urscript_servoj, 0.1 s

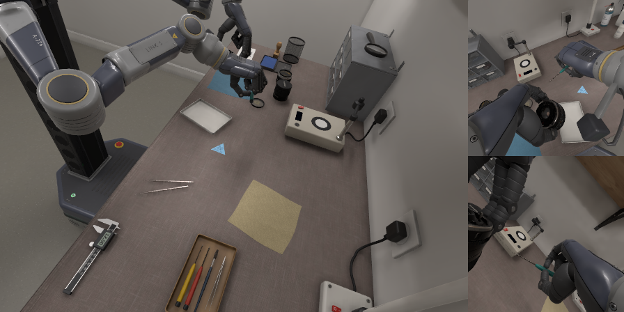R joints 21 73 -83 91 18 -66 57, 621 -1 174, 44 -2 -90, 86 30 42, 0, tips 18 35 107, 19 54 109, 7 45 64, -10 43 57, -22 42 52. L joints 36 67 -52 100 62 -99 54, 498 111 212, -23 -35 -91, -97 1 24, 54, tips 14 -12 124, 24 -81 126, 6 -80 125, -10 -43 56, -22 -41 51. Torso joints 540. Camera 685 -605 596, -8 65 -75, 94 30 16
servoj([0.3585, 1.2764, -1.4408, 1.5931, 0.3101, -1.1476, 0.9968]) # right
rq_move(255) # right
set_thumb([0.018, 0.035, 0.107]) # right
set_index([0.019, 0.054, 0.109]) # right
set_middle([0.007, 0.045, 0.064]) # right
set_ring([-0.010, 0.043, 0.057]) # right
set_little([-0.022, 0.042, 0.052]) # right
servoj([0.6273, 1.1692, -0.9142, 1.7423, 1.0787, -1.7349, 0.9422]) # left
rq_move(112) # left
set_thumb([0.014, -0.012, 0.124]) # left
set_index([0.024, -0.081, 0.126]) # left
set_middle([0.006, -0.080, 0.125]) # left
set_ring([-0.010, -0.043, 0.056]) # left
set_little([-0.022, -0.041, 0.051]) # left
set_torso([0.540])

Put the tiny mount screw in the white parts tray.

servoj([0.3448, 1.2660, -1.4422, 1.5530, 0.2971, -1.1171, 0.9954]) # right
set_thumb([0.018, 0.040, 0.105]) # right
set_index([0.020, 0.050, 0.106]) # right
servoj([0.6273, 1.1699, -0.9135, 1.7421, 1.0797, -1.7355, 0.9422]) # left
rq_move(151) # left
set_thumb([0.018, -0.054, 0.111]) # left
set_index([0.022, -0.059, 0.122]) # left
set_middle([0.006, -0.058, 0.119]) # left
set_ring([-0.010, -0.043, 0.055]) # left
